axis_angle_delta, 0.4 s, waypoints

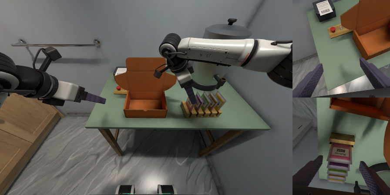R 506 -216 152, 2 -53 -85, 100 4 0, 100. L 441 236 182, 54 -15 -83, -26 -96 0, 100. Base. Head 0 46. Camera 151 0 487, 70 0 -72, 0 -100 0

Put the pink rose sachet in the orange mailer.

right position: -0.1 -2.4 -4.2
left position: 0.0 0.0 0.0
base: 0.0 0.0 0.0
head: 0.0 -0.1
